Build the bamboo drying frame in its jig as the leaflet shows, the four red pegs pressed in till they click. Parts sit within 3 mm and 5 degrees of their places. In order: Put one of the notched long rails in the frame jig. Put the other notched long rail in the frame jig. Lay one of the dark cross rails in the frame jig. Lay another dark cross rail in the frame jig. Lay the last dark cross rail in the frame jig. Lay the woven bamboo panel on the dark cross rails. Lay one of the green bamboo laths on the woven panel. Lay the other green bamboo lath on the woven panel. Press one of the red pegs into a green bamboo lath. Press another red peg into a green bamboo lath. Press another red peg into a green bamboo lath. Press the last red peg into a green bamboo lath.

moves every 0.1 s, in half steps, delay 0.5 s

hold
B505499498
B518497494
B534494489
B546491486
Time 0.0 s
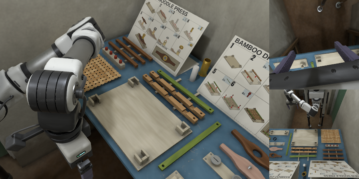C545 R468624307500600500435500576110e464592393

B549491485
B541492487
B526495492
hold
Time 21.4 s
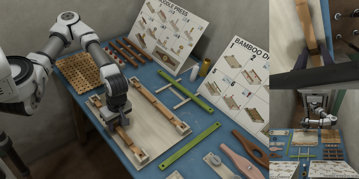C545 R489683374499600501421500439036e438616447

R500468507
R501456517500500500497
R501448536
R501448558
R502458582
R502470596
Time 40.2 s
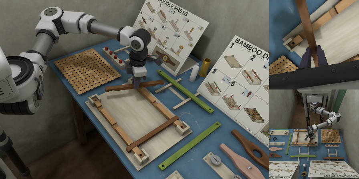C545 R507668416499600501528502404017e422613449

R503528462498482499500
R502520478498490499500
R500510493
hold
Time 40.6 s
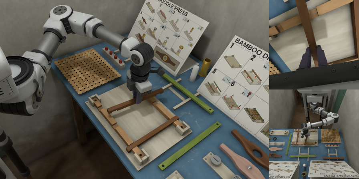C545 R509670397499600501552501415017e432610447

hold
hold
hold
R500502500
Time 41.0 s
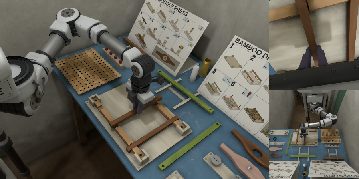C545 R509675390499600500561501421017e439611446

R500506500
R500510500
R500510500
R500510500
R500510500
R500510500
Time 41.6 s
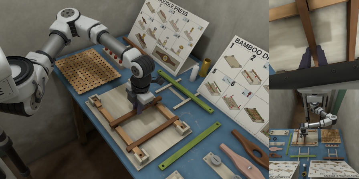C545 R509676390500600500561501421017e439612446

R500510500
R500510500
R500510500
R500510500
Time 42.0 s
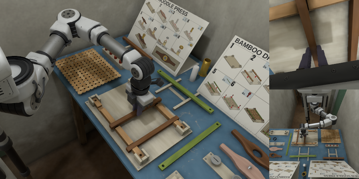C545 R509678390499600500561501421017e439612446

R500508500
hold
hold
R500502500500500500517
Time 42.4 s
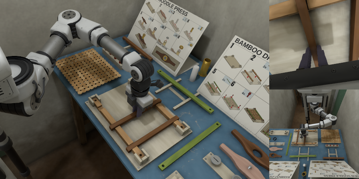C545 R509680390500600500561501421017e439613446

hold
hold
hold
hold
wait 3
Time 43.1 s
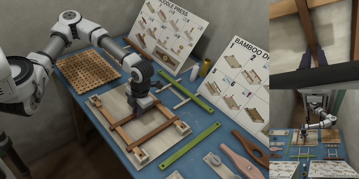C545 R509681390499600500561501421017e439614447

R500492500
R502482501
R502466508500504500500
R500454519500508500500
R500450540500516500500
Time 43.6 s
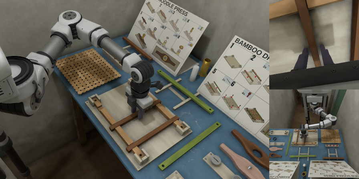C545 R509682390499600500561501421034e439614447

R500452562500524500500
R501464584500532500500
R501476598500538500500
R501488605500540500500
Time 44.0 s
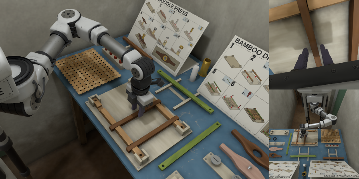C545 R510677391499600500560501420034e439613446

R502496608500542500500
R501500610502542501500
R501500610502540501500
R501500610501540498500
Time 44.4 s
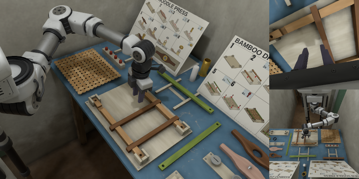C545 R509669402499600500548500412034e431610448

R501500610501540498500
R501500610501540498500
R501500610502542501500
R502500611502542501500
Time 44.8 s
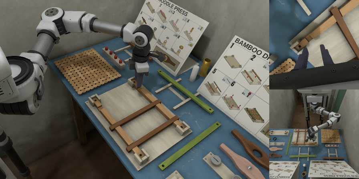C545 R509667423499600500521500402034e423613449

R502500611500540500500
R502500608501540498500
R502500608501540498500
R503500609503542499500
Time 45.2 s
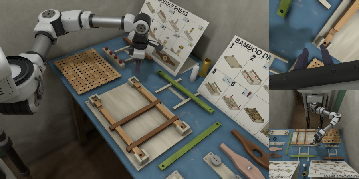C545 R509667448499600500490500401034e419616450

R502502611503542499500
R503504609503542499500
R503508606500540500500
R504516598500538500500
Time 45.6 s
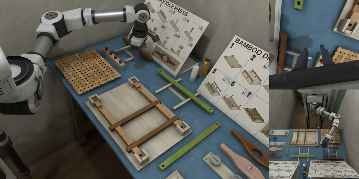C545 R509667468499600500465499406034e421618450

R504522586503534499500
R503520562503524499500
R503516540503516499500
R503508518
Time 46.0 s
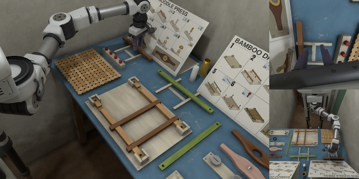C545 R509667493499600500437499422034e429618449

hold
R502500501
hold
hold
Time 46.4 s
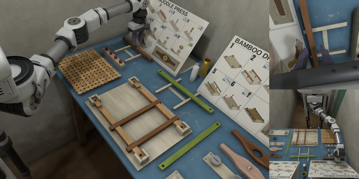C545 R509670507499600500423499436034e443620446

R501506498
R500512500
R500522500
R502530501500502500500
R503534499
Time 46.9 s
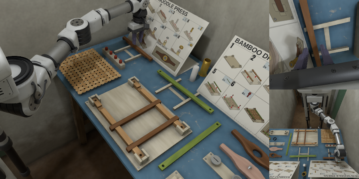C545 R509672510499600501421500438034e446621445

R501534498
R500526500
R499516502
hold
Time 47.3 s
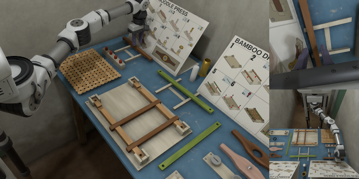C545 R509674510499600501421500438034e446622445

hold
R500500500
R500500500500500500466
hold
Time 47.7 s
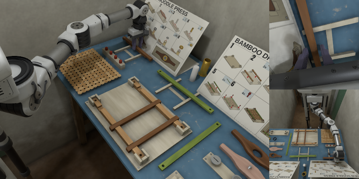C545 R509680510499600501421499439034e445625446

hold
hold
hold
hold
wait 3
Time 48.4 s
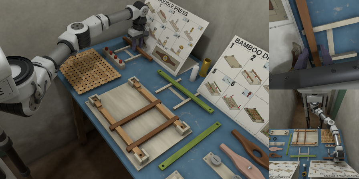C545 R509681510499600501421500439034e445626446

hold
R500494500
R501484498
R500468496500498500500
R498456489500494500500
R496450473500486500500
R492452457500478500500
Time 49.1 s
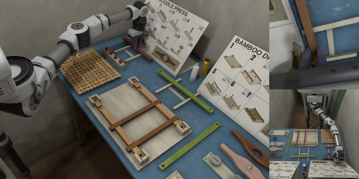C545 R509681510499600501421500439017e445626446

R488462440500470500500
R484474425498464499500
R483488415498462499500
R484494414498462499500
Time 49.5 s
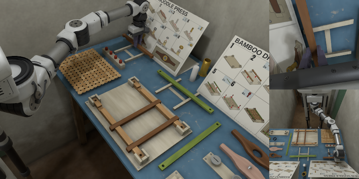C545 R509675508499600501423500437017e444623446

R484500414497462501500e446506506
R484500414497460501500
R484500411497460501500
R485500412500460500500
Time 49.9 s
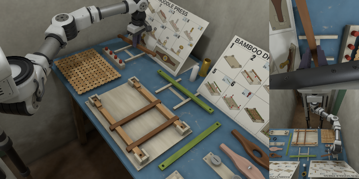C545 R508668498499600502435501424017e431619449

R485500412500462500500
R485500412497462501500
R484500414497460501500
R484500414498460499500
